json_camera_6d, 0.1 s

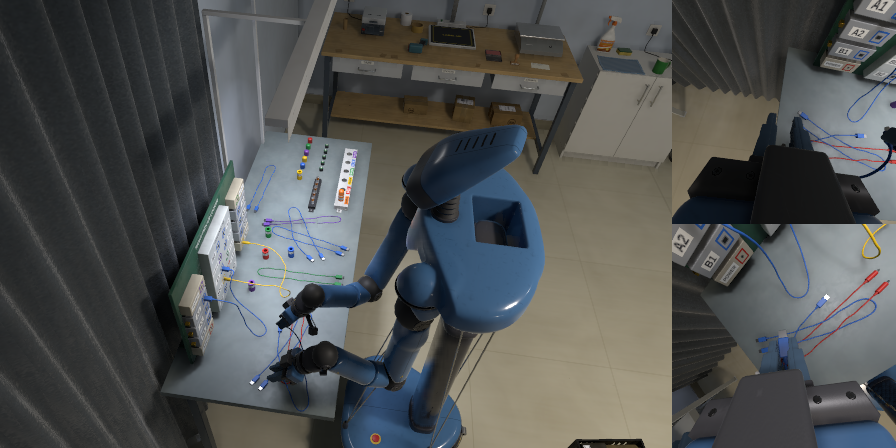R -181 341 1713, -49 52 70, 61 -37 70, 15. L -194 465 1546, -73 40 55, 14 -70 70, 22. Base. Camera 1686, 5 -70 -71
{"right": {"position": [-0.181, 0.341, 1.713], "rotation": [-0.625, -0.769, 0.133, 0.608, -0.373, 0.701], "gripper": 0.015}, "left": {"position": [-0.194, 0.465, 1.546], "rotation": [-0.668, -0.590, -0.454, 0.142, -0.700, 0.700], "gripper": 0.022}, "base": [0.000, 0.000, 0.000]}

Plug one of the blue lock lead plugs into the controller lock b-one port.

{"right": {"position": [-0.169, 0.338, 1.644], "rotation": [-0.770, -0.635, 0.060, 0.368, -0.366, 0.854], "gripper": 0.000}, "left": {"position": [-0.194, 0.465, 1.547], "rotation": [-0.668, -0.590, -0.454, 0.142, -0.700, 0.700], "gripper": 0.022}, "base": [0.000, 0.000, 0.000]}
